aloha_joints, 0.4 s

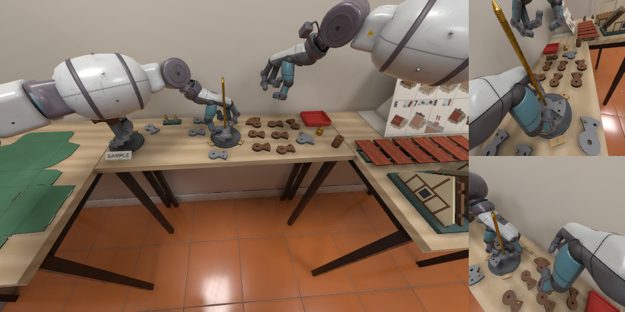R joints 134 56 -91 105 -90 54 -144, 789 -164 165, -10 28 -96, 94 34 0, 27, tips 24 25 133, 25 91 135, 9 54 93. L joints 122 39 -90 94 107 -51 -5, 762 -3 41, -24 -16 -96, -52 85 -2, 17, tips 25 -32 133, 26 -83 135, 9 -56 79. Torso joints 285. Base. Camera 255 -5 434, 68 -4 -73, -6 -100 0
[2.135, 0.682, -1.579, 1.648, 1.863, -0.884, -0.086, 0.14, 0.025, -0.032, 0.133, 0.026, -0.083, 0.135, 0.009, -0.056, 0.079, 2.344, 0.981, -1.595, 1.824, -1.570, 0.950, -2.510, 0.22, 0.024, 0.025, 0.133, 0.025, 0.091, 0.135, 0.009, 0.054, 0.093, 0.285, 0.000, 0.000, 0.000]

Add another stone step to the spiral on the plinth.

[2.126, 0.681, -1.579, 1.645, 1.860, -0.880, -0.090, 0.01, 0.024, -0.037, 0.130, 0.027, -0.076, 0.133, 0.009, -0.056, 0.079, 2.344, 0.979, -1.595, 1.822, -1.570, 0.950, -2.511, 0.23, 0.024, 0.025, 0.133, 0.024, 0.091, 0.135, 0.009, 0.054, 0.092, 0.285, 0.000, 0.000, 0.000]
